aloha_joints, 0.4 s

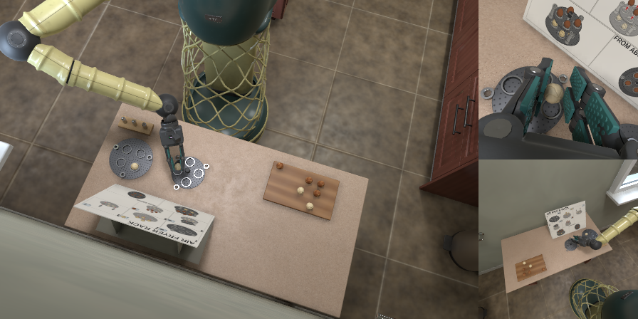R joints 92 39 52 128 8 60 105, 665 -55 101, 73 27 -63, 34 -94 0, 27. Torso joints 814. Camera 1051 211 1442, -32 -3 -95, -18 98 3
[1.608, 0.687, 0.909, 2.227, 0.137, 1.047, 1.835, 0.24, 0.814]

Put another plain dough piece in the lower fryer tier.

[1.643, 0.870, 0.855, 2.250, 0.107, 0.988, 1.820, 0.23, 0.814]
